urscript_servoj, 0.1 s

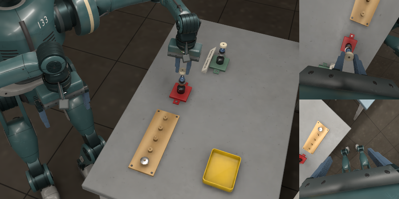R joints 112 15 -87 91 -69 98 -103, 416 -7 276, 0 0 -100, 0 -100 0, 110. L joints -22 83 31 113 87 -101 -29, 339 460 137, -1 0 -100, -75 -66 0, 27. Torso joints 388. Base. Camera 1055 -148 1046, -55 36 -76, 54 84 0
servoj([1.9479, 0.2672, -1.5262, 1.5810, -1.2025, 1.7066, -1.7942]) # right
rq_move(0) # right
servoj([-0.3814, 1.4479, 0.5371, 1.9661, 1.5249, -1.7614, -0.5113]) # left
rq_move(193) # left
set_torso([0.388])
set_base([0.000, 0.000, 0.0000])

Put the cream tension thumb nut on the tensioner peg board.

servoj([1.9477, 0.2680, -1.5263, 1.5812, -1.2026, 1.7063, -1.7950]) # right
servoj([-0.4020, 1.6230, 0.4430, 1.9774, 1.6325, -1.5951, -0.4477]) # left
rq_move(255) # left
